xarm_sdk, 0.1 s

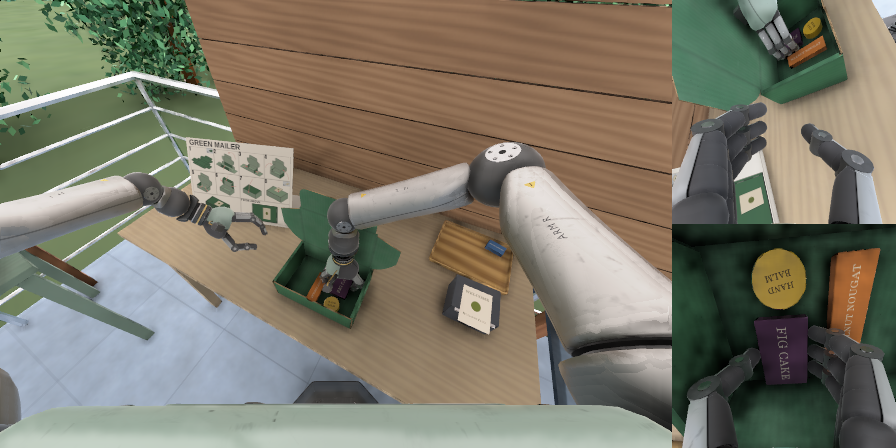R 462 -20 802, 0 -1 -100, 43 90 -1, 55, tips 0 -37 144, 23 35 147, 0 35 147, -23 35 147. L 556 245 916, 0 -77 -64, -64 49 -59, 39, tips 0 29 145, 23 -28 146, 0 -28 146, -23 -28 147. Base. Head 0 49. Camera 134 2 1465, 66 0 -75, 0 -100 0
right.set_servo_cartesian([462.1, -19.9, 802.0, -179.6, 0.3, 154.5])
right.set_gripper_position(369)
right.move_thumb(0.0, -37.0, 144.4)
right.move_index(23.0, 35.4, 146.6)
right.move_middle(0.0, 35.4, 146.7)
right.move_ring(-23.0, 35.3, 146.7)
left.set_servo_cartesian([556.2, 245.2, 915.7, -137.3, -29.6, -152.1])
left.set_gripper_position(266)
left.move_thumb(0.0, 29.4, 144.6)
left.move_index(23.0, -28.1, 146.2)
left.move_middle(0.0, -27.7, 146.3)
left.move_ring(-23.0, -27.9, 146.6)
base.move(0.0, 0.0, 0.0)
head.move(-0.1, 48.7)

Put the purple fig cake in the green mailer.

right.set_servo_cartesian([462.1, -20.0, 804.2, -179.6, 0.3, 154.5])
right.set_gripper_position(453)
right.move_thumb(0.0, -43.6, 144.5)
right.move_index(23.0, 40.9, 146.7)
right.move_middle(0.0, 40.9, 146.8)
right.move_ring(-23.0, 40.8, 146.7)
left.set_servo_cartesian([556.2, 245.4, 915.7, -137.4, -29.6, -152.0])
left.set_gripper_position(270)
left.move_thumb(0.0, 29.9, 144.7)
left.move_index(23.0, -28.4, 146.3)
left.move_middle(0.0, -28.0, 146.4)
left.move_ring(-23.0, -28.2, 146.1)
base.move(0.0, 0.2, 0.0)
head.move(-0.1, 48.8)
